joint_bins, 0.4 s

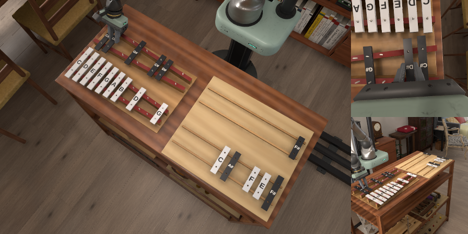R joints 65 39 25 99 -2 32 -47, 486 -384 918, 34 2 -94, 3 -100 -1, 22. Torso joints 522. Base. Camera 904 278 1942, -26 -21 -94, -59 81 -2

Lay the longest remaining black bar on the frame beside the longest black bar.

128 129 128 128 128 126 128 30 128 128 128 128
